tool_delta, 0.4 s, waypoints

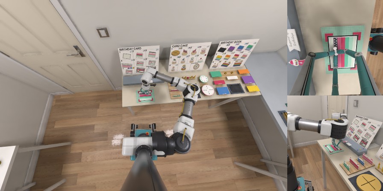R 20 962 404, 0 100 0, -46 0 -89, 9, tips 0 -7 199, 11 6 200, -11 7 199. Base. Camera 984, 0 93 36, 100 0 0

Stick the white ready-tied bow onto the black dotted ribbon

R501498500500500519491t500502499i496496499m501500500 B500500500
